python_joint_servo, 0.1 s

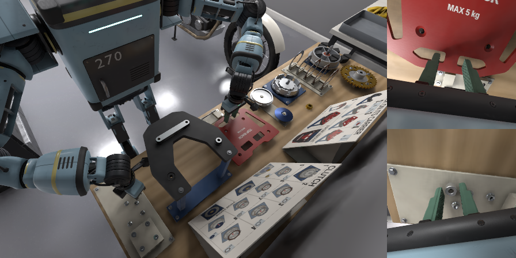R joints 76 44 -90 102 69 -77 -49, 421 -215 22, 0 1 -100, 94 34 0, 28. L joints 90 57 -105 109 75 -69 55, 404 300 48, 1 0 -100, 0 -100 0, 40. Torso joints 503. Base. Camera 717 -216 771, -42 39 -82, 63 77 5
right.servo_j([1.329, 0.769, -1.575, 1.785, 1.201, -1.336, -0.856])
right.gripper.move(0.028)
left.servo_j([1.567, 1.003, -1.831, 1.902, 1.310, -1.200, 0.963])
left.gripper.move(0.040)
torso.move(0.503)
base.move(0.000, 0.000, 0.000)

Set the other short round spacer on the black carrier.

right.gripper.move(0.000)
